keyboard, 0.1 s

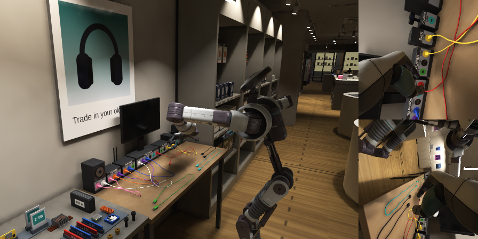R 423 697 2186, -74 66 -8, 0 -12 -99, 16, tips 21 33 153, 23 84 155, 9 54 92. L -63 728 2006, -63 74 -23, 46 12 -88, 16, tips 22 -32 153, 23 -83 155, 8 -54 92. Base. Camera 835, 0 24 97, 100 -1 0

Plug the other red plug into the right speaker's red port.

L> f1 s12 q6 l1 x1
